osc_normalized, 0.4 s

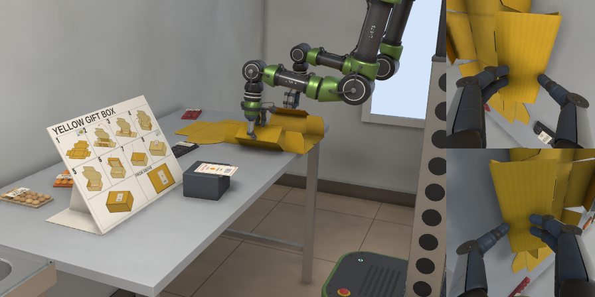R 503 -168 89, 7 56 -82, 1 82 57, 31, tips 0 -26 143, 12 22 145, -12 22 145. L 502 177 89, 8 -56 -83, -1 83 -56, 46, tips 0 37 145, 12 -26 145, -12 -27 146. Base. Camera -235 1911 632, 43 -85 -31, -89 -45 0

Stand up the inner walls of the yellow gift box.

[0.002, -0.015, 0.147, 0.000, 0.000, 0.000, 0.27, 0.000, -0.034, 0.005, 0.000, 0.023, 0.003, 0.000, 0.022, 0.004, 0.002, 0.013, 0.150, 0.000, 0.000, 0.000, 0.27, 0.000, 0.022, 0.005, 0.000, -0.016, 0.002, 0.000, -0.015, 0.001, 0.000, 0.000, 0.000]
